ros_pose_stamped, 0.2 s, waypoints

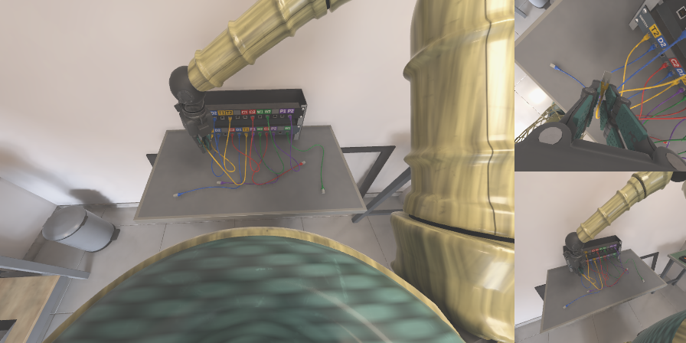R 592 165 209, 12 9 -99, 55 -83 -1, 11. Base. Head -3 54. Camera 123 -4 674, 59 -3 -81, -5 -100 0
pose: {position: {x: 0.5921, y: 0.1649, z: 0.2092}, orientation: {x: -0.955, y: -0.287, z: -0.071, w: 0.026}}
gripper: {position: 0.0114}
base: {forward: 0.0000, left: 0.0000, turn_left: 0.000}
head: {pan: -0.048, tilt: 0.940}

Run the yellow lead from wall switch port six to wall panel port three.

pose: {position: {x: 0.6461, y: 0.1426, z: 0.2058}, orientation: {x: -0.988, y: -0.121, z: -0.094, w: 0.016}}
gripper: {position: 0.0005}
